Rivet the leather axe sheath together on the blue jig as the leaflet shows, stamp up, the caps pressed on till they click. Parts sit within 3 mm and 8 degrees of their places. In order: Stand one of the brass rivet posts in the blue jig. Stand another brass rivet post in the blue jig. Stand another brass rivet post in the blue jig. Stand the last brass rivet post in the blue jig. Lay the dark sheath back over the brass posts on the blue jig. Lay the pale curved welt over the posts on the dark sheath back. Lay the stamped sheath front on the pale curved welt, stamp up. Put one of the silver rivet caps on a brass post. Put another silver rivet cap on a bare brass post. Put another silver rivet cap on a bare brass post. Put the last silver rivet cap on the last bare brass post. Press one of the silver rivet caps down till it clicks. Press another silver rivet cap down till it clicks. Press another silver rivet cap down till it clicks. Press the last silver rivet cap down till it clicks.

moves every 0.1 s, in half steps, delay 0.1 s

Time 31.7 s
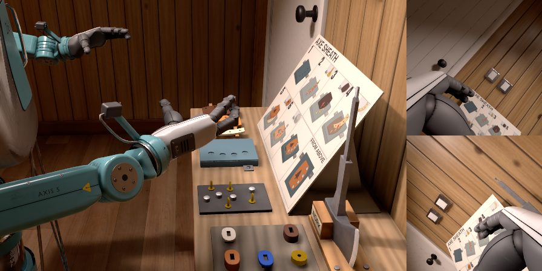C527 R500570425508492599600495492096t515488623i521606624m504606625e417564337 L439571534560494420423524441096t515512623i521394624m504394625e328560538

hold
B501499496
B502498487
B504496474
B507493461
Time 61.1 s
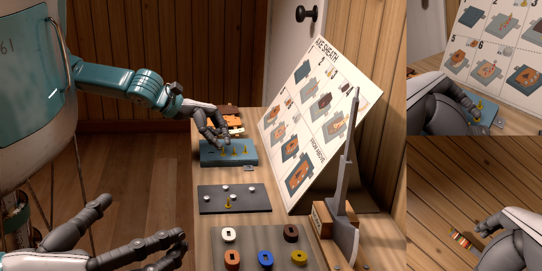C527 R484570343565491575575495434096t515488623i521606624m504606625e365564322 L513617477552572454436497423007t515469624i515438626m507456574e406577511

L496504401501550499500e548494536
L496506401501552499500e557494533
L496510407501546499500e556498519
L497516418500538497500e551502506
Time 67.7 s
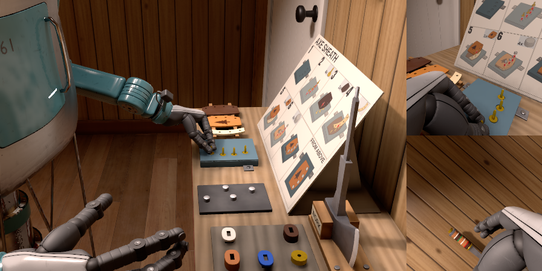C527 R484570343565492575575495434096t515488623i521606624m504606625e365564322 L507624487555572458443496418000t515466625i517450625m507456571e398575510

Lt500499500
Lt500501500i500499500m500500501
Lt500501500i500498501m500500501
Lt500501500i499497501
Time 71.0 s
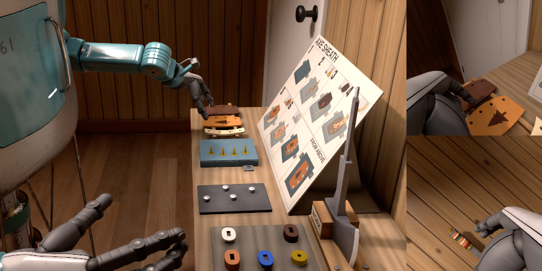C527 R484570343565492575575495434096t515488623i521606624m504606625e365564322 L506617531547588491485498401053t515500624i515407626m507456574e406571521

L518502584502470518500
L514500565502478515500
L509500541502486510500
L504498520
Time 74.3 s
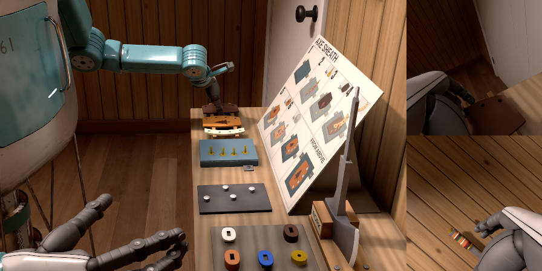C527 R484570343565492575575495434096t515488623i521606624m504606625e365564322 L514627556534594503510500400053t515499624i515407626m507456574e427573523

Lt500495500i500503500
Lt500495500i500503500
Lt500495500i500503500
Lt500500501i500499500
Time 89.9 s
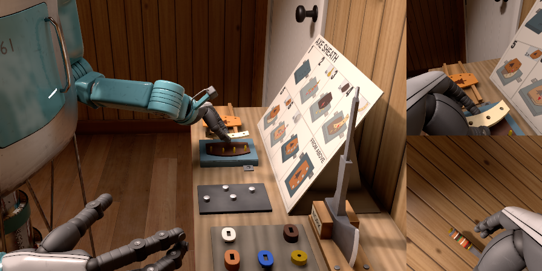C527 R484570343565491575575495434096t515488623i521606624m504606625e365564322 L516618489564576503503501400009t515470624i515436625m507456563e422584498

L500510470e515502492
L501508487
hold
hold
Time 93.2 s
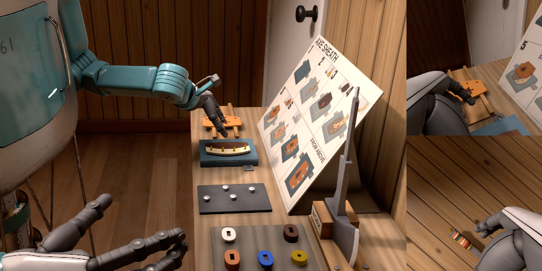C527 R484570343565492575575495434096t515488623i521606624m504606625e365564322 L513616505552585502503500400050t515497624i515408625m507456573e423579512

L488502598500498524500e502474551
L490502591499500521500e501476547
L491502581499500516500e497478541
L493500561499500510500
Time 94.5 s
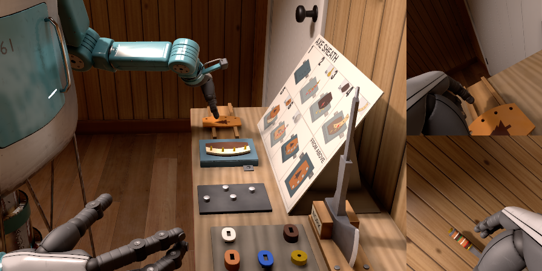C527 R484570343565492575575495434096t515488623i521606624m504606625e365564322 L510618532534594501503500400053t515499624i515406625m507457574e423573524

L521542501500498500500
L516540501
L506530500
L500516500
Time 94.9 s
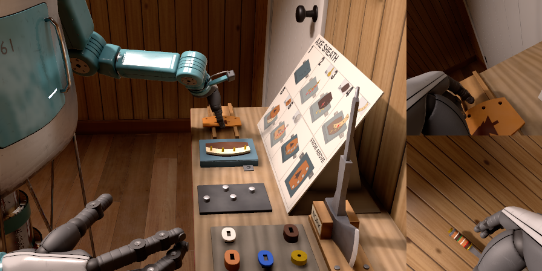C527 R484570343565492575575496434096t515488623i521606624m504606625e365564322 L514626532534594501504500400053t515499624i515406625m507457574e427575521

hold
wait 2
Lt500494500i500506500
hold
Li500506500
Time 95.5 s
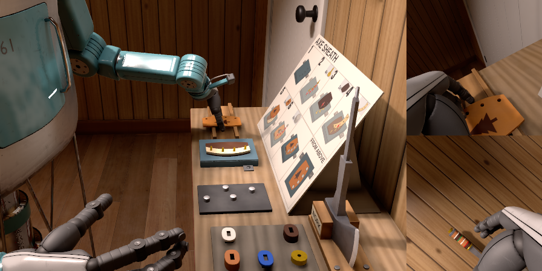C527 R484570343565492575575495434096t515488623i521606624m504606625e365564322 L514627532534594501504500400051t515498624i515408625m507457574e427575520

Lt500495500i500506500
Lt500499500i500502500
Lt500495500i500505500m500500499
Lt501490500i501509500m500500497
Li501510500
Lt501489500i501511500m500500497
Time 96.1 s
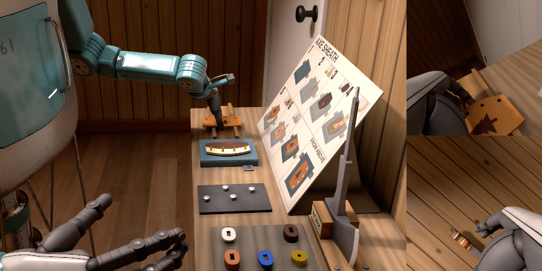C527 R484570343565492575575495434096t515488623i521606624m504606625e365564322 L514627532534594501504500400043t515493624i515414625m507457572e427575520

Lt500489500m500500497
Lm500500497e500504492
L501500501m500500497e493518466
Le491528442
Lm500500497e491532430
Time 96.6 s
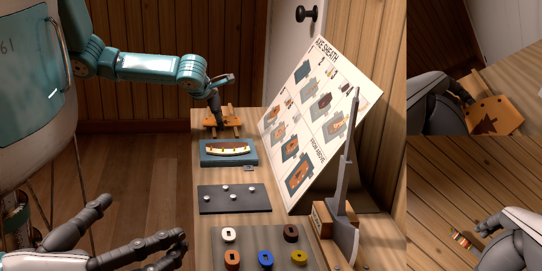C527 R484570343565492575575495434096t515488623i521606624m504606625e365564322 L514627533534594501504500400043t515493624i515414625m507457568e426577517

Le496528428
Lm500500497e500524426
L500498500e505520426
L499488499e505512450
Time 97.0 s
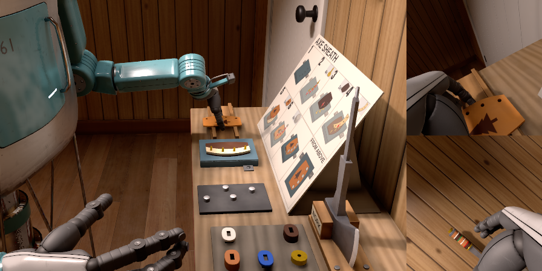C527 R484570343565492575575495434096t515488623i521606624m504606625e365564322 L514627533534594501504500400043t515493624i515414625m507457565e426584498

L500474497500502500500m500499498e501504482
L502464491500516500500e488498510
L502462483500536500500e472492531
L502470474501550501500e458486546
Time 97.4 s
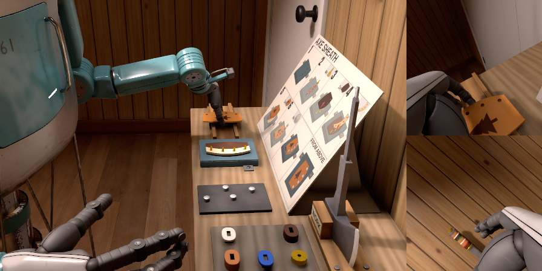C527 R484570343565492575575495434096t515488623i521606624m504606625e365564322 L514623532534594499500499400043t515493624i515414625m507456563e425584497

L503484470500558500500
L503494470500560500500
L503498473499560499500
L503500473499562499500
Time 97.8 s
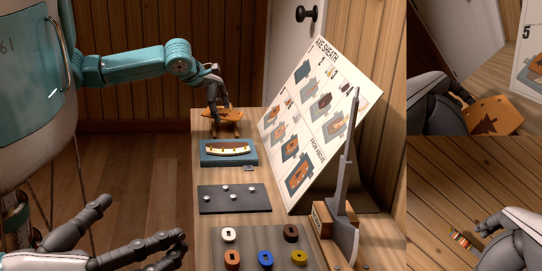C527 R484570343565492575575495434096t515488623i521606624m504606625e365564322 L515618524530594485455500410043t515493624i515414625m507456563e415579510

L503500476499562499500e482456581
L505500477500560500500e494448587
L505500477500560500500e506444585
L505500477499560501500
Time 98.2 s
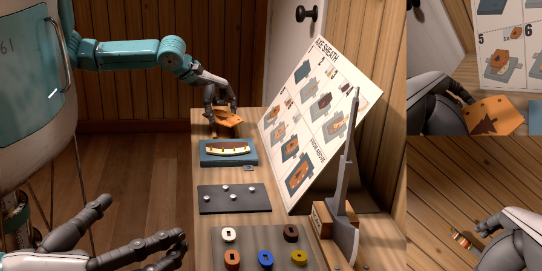C527 R484570343565491575575495434096t515488623i521606624m504606625e365564322 L515618519521594474421501439043t515493624i515414625m507456563e413569527

L505500477497560500500
L505500477499562499500
L505500477500562500500
L505500477499562501500
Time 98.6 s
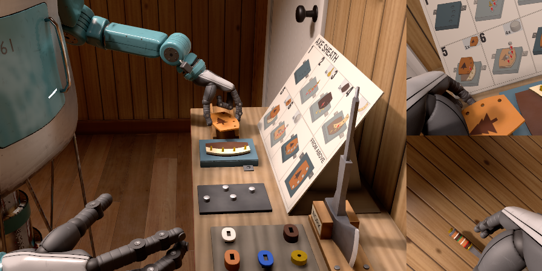C527 R484570343565491575575495434096t515488623i521606624m504606625e365564322 L516618514509594467403500474043t515493624i515414625m507456563e418558540

L506500479499560501500e588408552
L506500481500558500500t502490500i500510500m500499500e575444522
L506500481500558500500e548496495
L506498476499560499500
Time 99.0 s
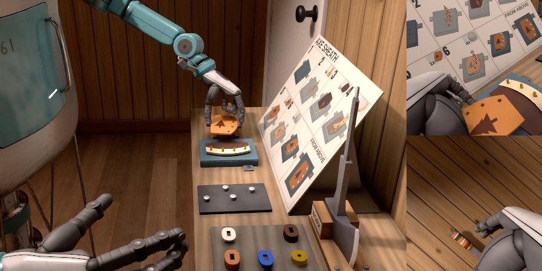C527 R484570343565492575575496434096t515488623i521606624m504606625e365564322 L516619509494594467402499518044t515493624i515414625m507455562e435541550

L506498470497562500500
L506498470497564500500
L503498470500562500500
L503498470500562500500t500489500
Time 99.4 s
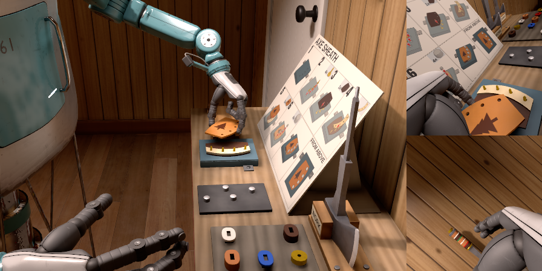C527 R484570343565492575575495434096t515488623i521606624m504606625e365564322 L517619504480594472419500558044t516493624i515414625m507455563e443548545

L504500469500562500500
L506500467500560500500
L504500466500560500500
L504500463500560500500
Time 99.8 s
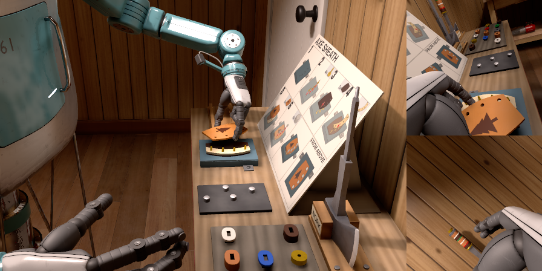C527 R484570343565492575575495434096t515488623i521606624m504606625e365564322 L517618497469594485457501590044t516493624i515414625m507455563e459554533

L504502460500558500500
L501506466501544499500t499490500
L500510476503528500500
L501508487501514501500
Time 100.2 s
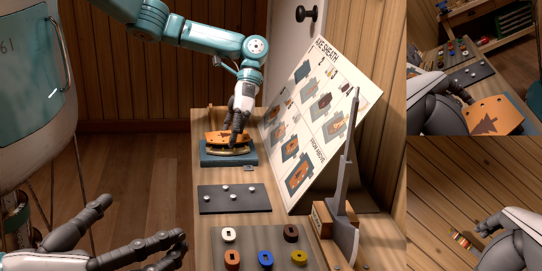C527 R484570343565492575575496434096t515488623i521606624m504606625e365564322 L518619490466594496490501600044t516493624i515414625m507455563e468555525

hold
hold
hold
L499504501
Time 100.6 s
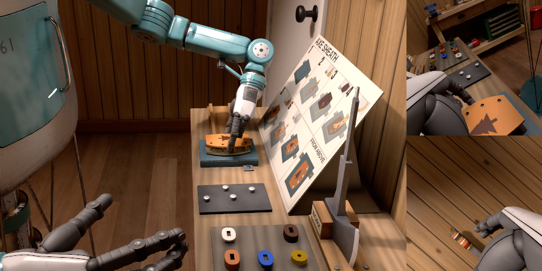C527 R484570343565492575575495434096t515488623i521606624m504606625e365564322 L518620489465594499497500600044t515493624i515414625m507455563e470556522

L500508503
L500512503
L500514500
L499514499
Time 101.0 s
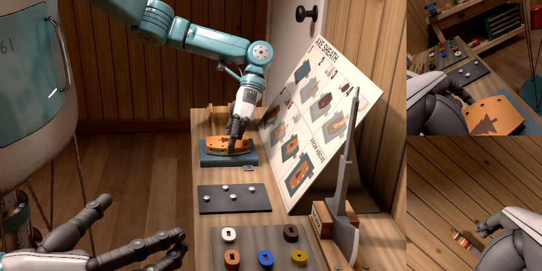C527 R484570343565492575575495434096t515488623i521606624m504606625e365564322 L518622489465594499497500600044t515493624i515414625m507455563e471556521

L500514500
hold
hold
hold
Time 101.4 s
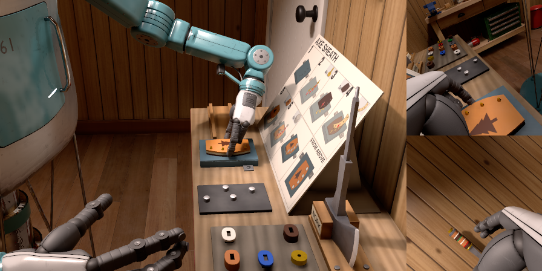C527 R484570343565492575575495434096t515488623i521606624m504606625e365564322 L518624489465594499497500600044t515493624i515414625m507455563e471557520

L500502500i501509500
Lt501496501i501502501m500501502
Lt501506501i501494501m500501505
Lt501512500i500484499m500502508
Lt500517498i500483498m500501508
Lt500513498m500500506
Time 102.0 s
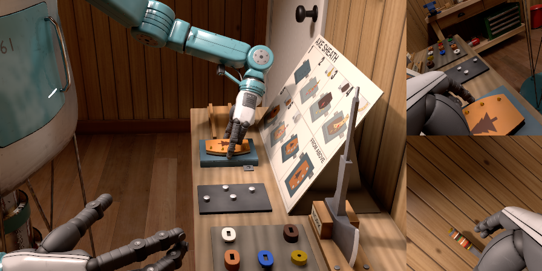C527 R484570343565492575575495434096t515488623i521606624m504606625e365564322 L518624489465594499497500600061t516504625i515399625m507457570e471557520

Lt500508498m500500504
Lt500503499
hold
L500492500t500491501i500505501
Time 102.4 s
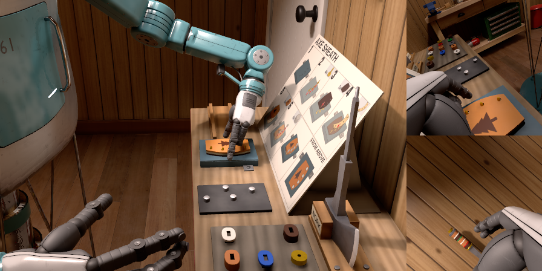C527 R484570343565492575575495434096t515488623i521606624m504606625e365564322 L518624489465594499497500600071t516512623i515395624m507457574e471557520

L500480500t500485501i500511501
L498468493500492503500t500485498i500512501
L496462483500478503500t499487492i499513495
L493466475499464504500t500487483i499513487
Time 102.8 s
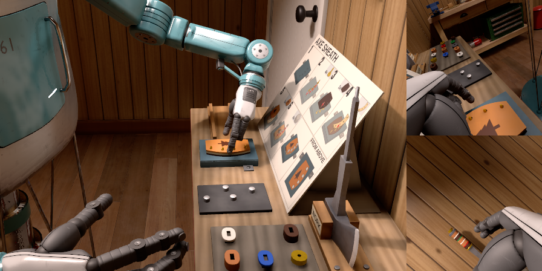C527 R484570343565492575575496434096t515488623i521606624m504606625e365564322 L517618487465593497489500599046t516494621i515409624m507457574e468556524

L492480468497452506500t501490485i501513483
L490494466497444506500t501490490i502510488e448502539
L490502469497442506500t501489496i502510494
L490502472496442504500i501510499
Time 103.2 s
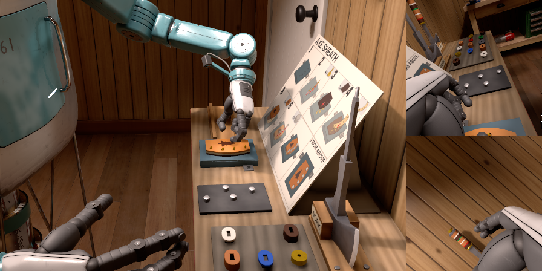C527 R484570343565492575575495434096t515488623i521606624m504606625e365563322 L516616481465592484458499591027t517482607i516424608m507457574e460556530

L492504473496442504500t500497500i500505500
L490504475496442504500i500505500
L490504475496442504500
L490504475494442503500t500499500
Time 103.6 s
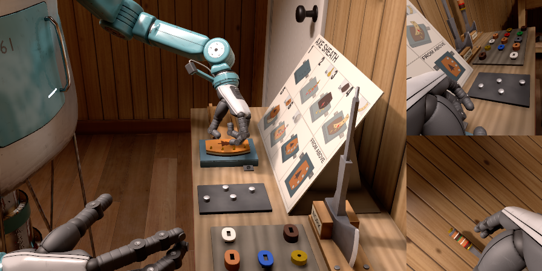C527 R484570343565492575575495434096t515488623i521606624m504606625e365563322 L514617475472591468424499565017t517477607i517432608m507457574e449556537

L490504475494442503500t500496500
L489504474493442502500t500499499i500502499
L489506471493444502500t500497499i500504499m500500498e431552469
L490510472493442502500t500501500i500499500m499500500
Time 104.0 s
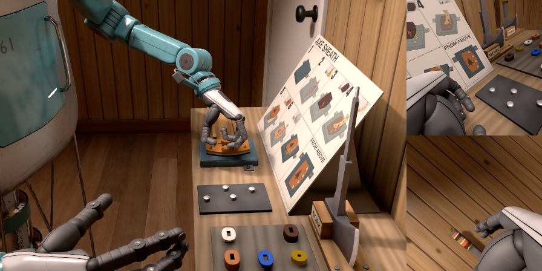C527 R484570343565492575575495434096t515488623i521606624m504606625e365563322 L512617469486589456404500529014t517475606i517435607m507457574e440558539

L490512475494442500500t500498500i500501500m499500500
L489516476494442500500i500498501
L489520476496442499500
L490526475496442499500
